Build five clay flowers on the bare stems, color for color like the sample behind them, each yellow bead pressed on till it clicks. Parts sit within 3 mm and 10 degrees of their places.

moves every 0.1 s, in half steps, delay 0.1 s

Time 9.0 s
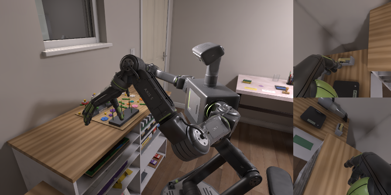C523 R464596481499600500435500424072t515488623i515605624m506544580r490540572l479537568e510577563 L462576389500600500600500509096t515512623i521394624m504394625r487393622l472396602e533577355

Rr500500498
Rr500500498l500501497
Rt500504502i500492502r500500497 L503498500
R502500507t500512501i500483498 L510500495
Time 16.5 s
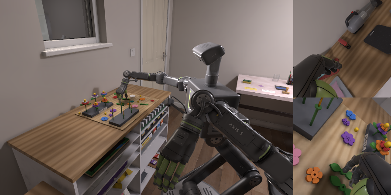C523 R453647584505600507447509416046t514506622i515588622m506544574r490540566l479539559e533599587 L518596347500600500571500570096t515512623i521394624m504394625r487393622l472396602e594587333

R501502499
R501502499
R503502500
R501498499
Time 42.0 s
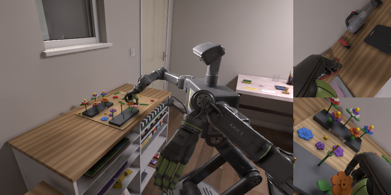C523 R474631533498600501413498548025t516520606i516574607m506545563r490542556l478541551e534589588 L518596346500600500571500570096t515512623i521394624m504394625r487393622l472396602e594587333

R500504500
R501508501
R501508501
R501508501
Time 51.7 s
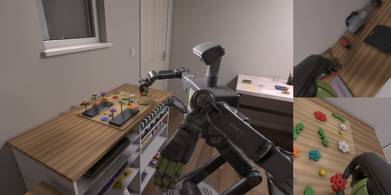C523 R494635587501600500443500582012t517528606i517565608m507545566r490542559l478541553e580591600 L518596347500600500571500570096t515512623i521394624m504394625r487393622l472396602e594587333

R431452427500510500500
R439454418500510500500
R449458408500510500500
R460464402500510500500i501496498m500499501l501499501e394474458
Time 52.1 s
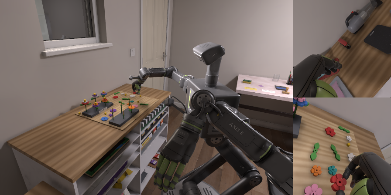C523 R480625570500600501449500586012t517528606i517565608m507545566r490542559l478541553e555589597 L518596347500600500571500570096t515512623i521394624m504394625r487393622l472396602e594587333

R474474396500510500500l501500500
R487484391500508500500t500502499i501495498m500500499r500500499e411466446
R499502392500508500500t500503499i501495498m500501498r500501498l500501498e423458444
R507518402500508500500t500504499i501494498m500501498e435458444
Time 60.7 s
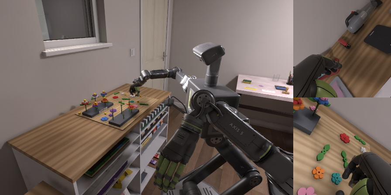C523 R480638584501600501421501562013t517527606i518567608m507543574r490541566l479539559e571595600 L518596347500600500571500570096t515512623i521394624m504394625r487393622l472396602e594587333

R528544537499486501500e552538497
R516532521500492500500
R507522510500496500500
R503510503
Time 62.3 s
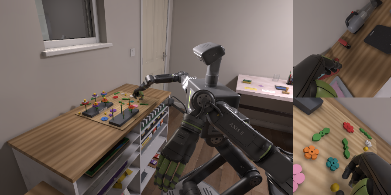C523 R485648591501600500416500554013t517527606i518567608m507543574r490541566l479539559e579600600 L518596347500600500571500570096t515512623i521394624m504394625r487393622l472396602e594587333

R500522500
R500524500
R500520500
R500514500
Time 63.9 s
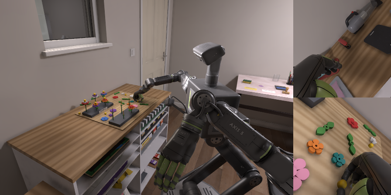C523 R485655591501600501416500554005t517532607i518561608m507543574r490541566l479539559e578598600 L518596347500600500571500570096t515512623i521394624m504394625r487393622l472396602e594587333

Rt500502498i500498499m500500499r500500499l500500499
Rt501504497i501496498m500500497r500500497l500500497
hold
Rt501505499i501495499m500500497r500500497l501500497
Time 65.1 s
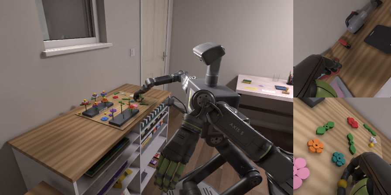C523 R485654591501600501416500554003t518534606i519559608m507543565r491541558l479540552e579598600 L518596347500600500571500570096t515512623i521394624m504394625r487393622l472396602e594587333

R492442465
R488432442
R486428424
R483428413500500500500
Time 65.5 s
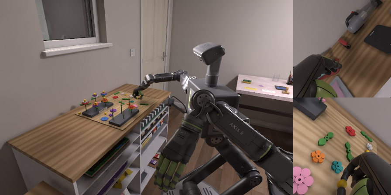C523 R484643584501600501416500554003t517534606i519559608m507544563r490542556l478541551e576596600 L518596347500600500571500570096t515512623i521394624m504394625r487393622l472396602e594587333

R483430407
R483436404
R483444402
R481454397e414442474
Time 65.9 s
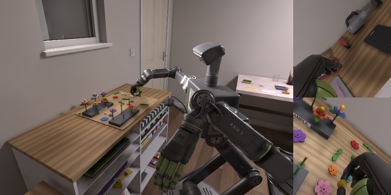C523 R480629565500600501416499554003t517534606i519559608m507544563r490542556l478541551e561588599 L518596347500600500571500570096t515512623i521394624m504394625r487393622l472396602e594587333

R481464394e413436465
R483484399499500501500e418446459
R486508410e426458456
R489534435e444482466
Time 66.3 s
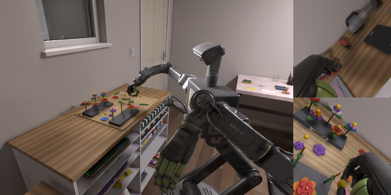C523 R476621543500600501416499554003t517534606i519559608m507544563r490542556l478541551e543576591 L518596347500600500571500570096t515512623i521394624m504394625r487393622l472396602e594587333

R495550462e463502479
R498546484
R501530499
R501514501t501504499i500494497m500501499r500501500l500501499
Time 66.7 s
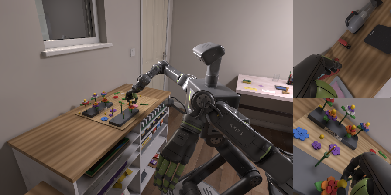C523 R474630533499600501416499554003t517534606i519559608m507544563r490542556l478541551e534575586 L518596346500600500571500570096t515512623i521394624m504394625r487393622l472396602e594587333

hold
hold
hold
hold
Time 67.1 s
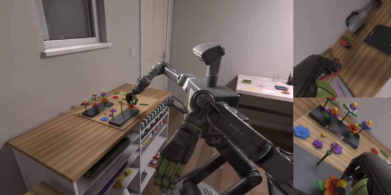C523 R475632533499600501416499554004t518533606i518559608m507545562r490543556l478542551e533575586 L518596346500600500571500570096t515512623i521394624m504394625r487393622l472396602e594587333

hold
R502498504
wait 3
R501500501501500499500
R501502501
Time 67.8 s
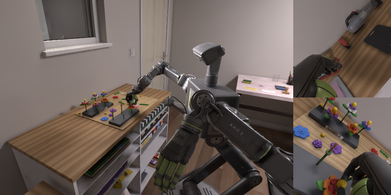C523 R475632533499600501416499554004t518533606i518559608m507545562r490543556l478542551e534576586 L518596346500600500571500570096t515512623i521394624m504394625r487393622l472396602e594587333

R501504501500500497500
R501504501
R501506501
R501508501
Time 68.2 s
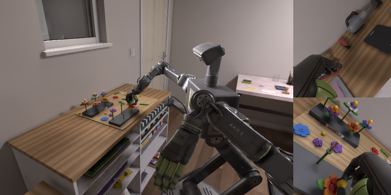C523 R475633533501600501416500554004t518533606i518559608m507545562r490543556l478542551e533576586 L518596346500600500571500570096t515512623i521394624m504394625r487393622l472396602e594587333

hold
hold
hold
R501502501501500501500t501508497i502491495m500500501
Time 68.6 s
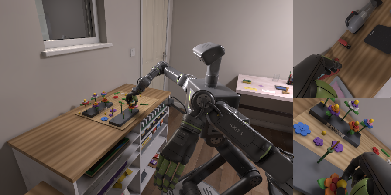C523 R475634533501600501416500554004t518533606i518559608m507545562r490543556l478542551e533576586 L518596346500600500571500570096t515512623i521394624m504394625r487393622l472396602e594587333

Rt500506497i501493496
R501502501t500502499i500498499m500499500
Rt500499500i500501500m500500499
Rt500496501i499504500
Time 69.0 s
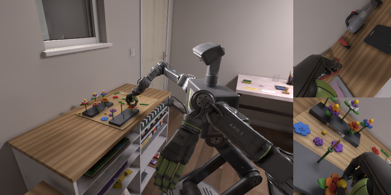C523 R475635533500600502416499554004t518533606i518559608m507545563r490543556l478542551e533576586 L518596346500600500571500570096t515512623i521394624m504394625r487393622l472396602e594587333

Rt500495502i500504500
Rt500497500
Ri500502500m500499505r500499502l500498503
hold
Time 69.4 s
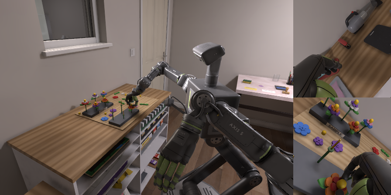C523 R475635533500600502416499554011t518529607i518563608m507545562r490543556l478542551e533576586 L518596346500600500571500570096t515512623i521394624m504394625r487393622l472396602e594587333

Rm500498507r500498506l501497504
Rt499501500m500500506r500499504l501498503
Rm500500506l501498503
Rr500500502l501500502
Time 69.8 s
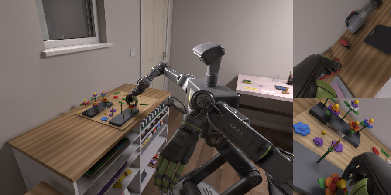C523 R475635533500600502416499554010t518529607i518564608m507544571r490541562l478539555e533576586 L518596346500600500571500570096t515512623i521394624m504394625r487393622l472396602e594587333

Rr500500502l501500502
R500496500r500500502
R500488500r500500502l500500502
R500480500m500500501r500500502
R500476500
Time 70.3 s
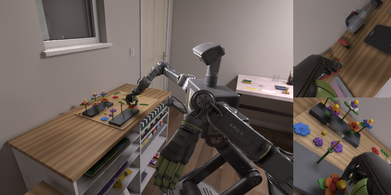C523 R475634533500600502416499554009t517530607i518564608m507544573r490541564l479538558e533576586 L518596346500600500571500570096t515512623i521394624m504394625r487393622l472396602e594587333

R497478500r500500501l500501501
hold
R501496501
hold
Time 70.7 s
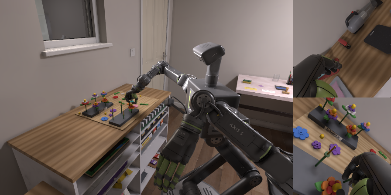C523 R474630533500600502416499554009t517530607i518564608m507544574r490541566l479539560e533575586 L518596346500600500571500570096t515512623i521394624m504394625r487393622l472396602e594587333

Rt500505500i500495500
hold
Ri500495500
R500500500i500495500
Rt500501500i501495500
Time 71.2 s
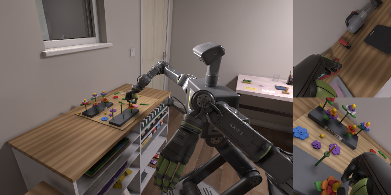C523 R474630533500600502416499554002t517535607i518559608m507544574r490541566l479539560e533575586 L518596346500600500571500570096t515512623i521394624m504394625r487393622l472396602e594587333

Rt500502500i501495500
Rt500503500i501495500
Rt500503500i500496500
R501498501t500503500
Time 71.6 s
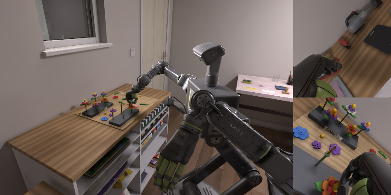C523 R474630533500600502416499554000t517537607i519553608m507544574r490541566l479539560e533575586 L518596346500600500571500570096t515512623i521394624m504394625r487393622l472396602e594587333

Rt500504500
Rt500505499
R501500501t500501499i500498499
R501502501t501502498i501496498m500500498r500500498l500500498
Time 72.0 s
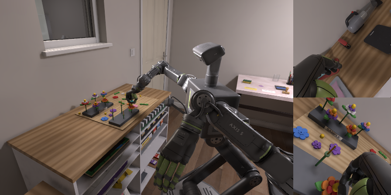C523 R474630533500600502416499554000t517540607i519552609m507544574r490541566l479539560e533575586 L518596346500600500571500570096t515512623i521394624m504394625r487393622l472396602e594587333

Rm500500497r500500497
R501504501m500500497r500500497l501500497
R500508500m500500497r500500497
R500512500m500500497r500501498l500501498
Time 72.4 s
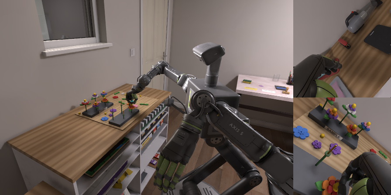C523 R474631533500600502416499554000t518540606i520551608m507544571r490540563l479539557e533575586 L518596346500600500571500570096t515512623i521394624m504394625r487393622l472396602e594587333

R501518501t500504498i500497498
R501524501t501507497i501494497m500500498r500501498l500501498
R501528501t501509496i501492496m500500497r500500497l500501498
R501528501r500500497l500501498
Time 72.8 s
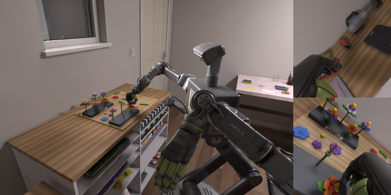C523 R474632533499600502416498554000t517540605i520551606m507544568r490541561l478540555e533576586 L518596346499600500571500570096t515512623i521394624m504394625r487393622l472396602e594587333

Rm500500497r500501497l500501498
Rm500500497l500501498
R500526503
hold
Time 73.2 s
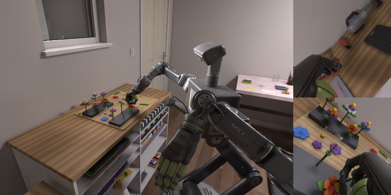C523 R474632533498600502416498554000t517540604i522550605m507544565r490542557l478542552e533576586 L519596346499600500571500570096t515512623i521394624m504394625r487393622l472396602e594587333

R500522503t501507498i499494498m500501500l500499500
R500514503t501500501i499501501m500500504r500499502l500500501
R500506503t500492503i497510502m499499509r500498507l501498503
R500498503t500488503i497515503m499499509r500499505l501498505e500490497
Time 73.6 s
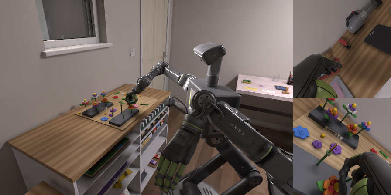C523 R474632533499600502416498554000t517540604i522550605m507544565r490542557l478542552e533576586 L518596346500600500571500570096t515512623i521394624m504394625r487393622l472396602e594587333

R501490501t500487504i496515503m500500506
R503480500t500488504i497509501r500500502
R500466503500496500500t500496500i499503500l500500502
R495452511500490500500t500500499r500500502
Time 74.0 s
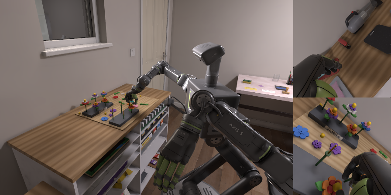C523 R474630533500600502416499554013t517527608i517566608m506543574r490541563l479540557e533574586 L518596346500600500571500570096t515512623i521394624m504394625r487393622l472396602e594587333

R488452524500482500500r500500502l500500502
R483464539500472500500
R477478547499466501500
R476488552499462501500
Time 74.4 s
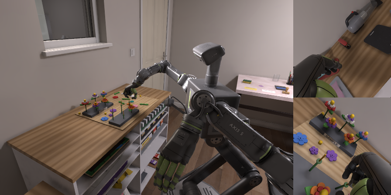C523 R472621538501600502410500543013t517527607i518567608m507543574r490541565l478539559e539575589 L518596346500600500571500570096t515512623i521394624m504394625r487393622l472396602e594587333

R476496552500462500500
R478502550500462500500
R476506549499462501500
R475508550499462501500
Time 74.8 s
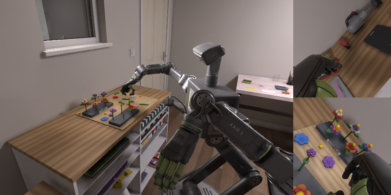C523 R467620548501600501401500516013t517527607i518567608m507543574r490541566l478539559e549581594 L518596347500600500571500570096t515512623i521394624m504394625r487393622l472396602e594587333

R476512552501462501500
R478514550501460501500
R476518549500460500500
R475520550500462500500
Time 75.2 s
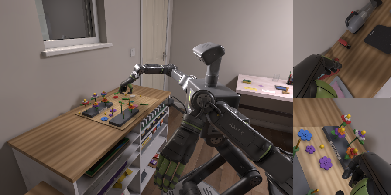C523 R462623559500600501401500487013t517527607i518567608m507543574r490541566l478539559e553584596 L518596347500600500571500570096t515512623i521394624m504394625r487393622l472396602e594587333

R475522550501462501500
R476524549501462501500e484494493
R476530549500462500500
R475532550500462500500
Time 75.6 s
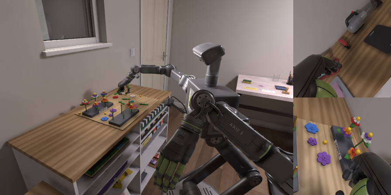C523 R456628570501600501408501460013t517527607i518567608m507543574r490541566l478539559e551584596 L518596347500600500571500570096t515512623i521394624m504394625r487393622l472396602e594587333

R478540550500462500500
R477546547501462501500
R480552542501466501500
R484556534501472501500
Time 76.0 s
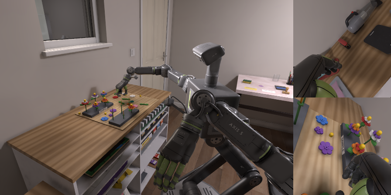C523 R451637580501600500423501436013t517527607i518567608m507543574r490541566l478539559e542585592 L518596347500600500571500570096t515512623i521394624m504394625r487393622l472396602e594587333

R489550523501482501500
R498536511500492500500
R502518504
R501504501
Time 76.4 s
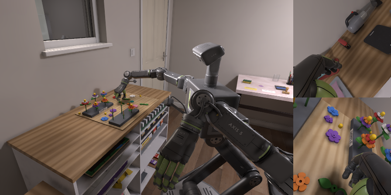C523 R448647585501600500433501426013t517527607i518567608m507543574r490541566l478539559e533589588 L518596347500600500571500570096t515512623i521394624m504394625r487393622l472396602e594587333

R501498501501500501500
hold
hold
hold
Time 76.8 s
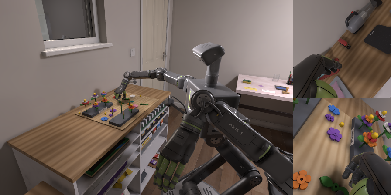C523 R448648585500600500433501426013t517527607i518567608m507543574r490541566l478539559e533590588 L518596347500600500571500570096t515512623i521394624m504394625r487393622l472396602e594587333

R501498499
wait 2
R501496499
hold
R501498499
R501500499
R501506499
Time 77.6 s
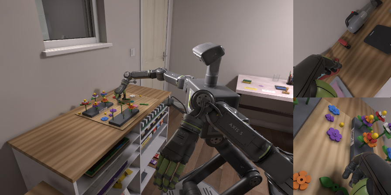C523 R448648585500600500433501426013t517527607i518567608m507543574r490541566l478539559e533590588 L518596347500600500571500570096t515512623i521394624m504394625r487393622l472396602e594587333

R501514499500498500500
R500520500
R501522501
R503518500
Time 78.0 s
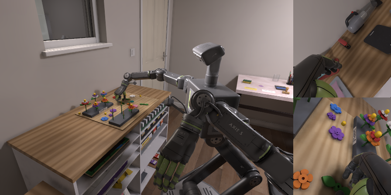C523 R448651585500600500434501425013t517527607i518567608m507543574r490541566l478539559e533591587 L518596347500600500571500570096t515512623i521394624m504394625r487393622l472396602e594587333

R501514499
R501508499
R503504500
R503502500
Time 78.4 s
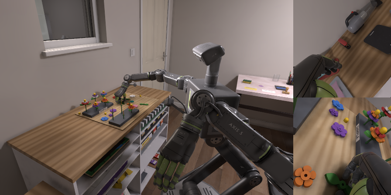C523 R448655585501600500434501425013t517527607i518567608m507543574r490541566l478539559e532592587 L518596347500600500571500570096t515512623i521394624m504394625r487393622l472396602e594587333

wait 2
Rt500504500i500495501
hold
Rt500504500i500495500
Ri500495500
